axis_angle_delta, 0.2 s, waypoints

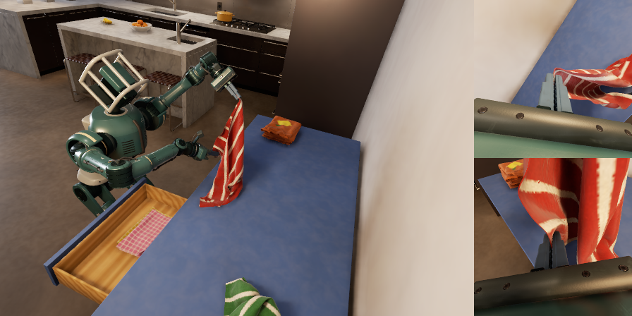R 498 110 989, 54 73 -41, 83 -53 17, 2. L 557 174 1273, 81 -22 -54, -58 -37 -73, 2. Base. Camera 938 -928 1761, -25 78 -57, 93 37 10

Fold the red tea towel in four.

right position: -0.8 -1.5 1.5; rotation: -0.56 -0.73 -0.39 0.4; gripper: 0.0
left position: 0.0 0.0 0.1; rotation: -0.84 0.19 0.51 9.0; gripper: 0.1
base: 0.0 0.0 0.0
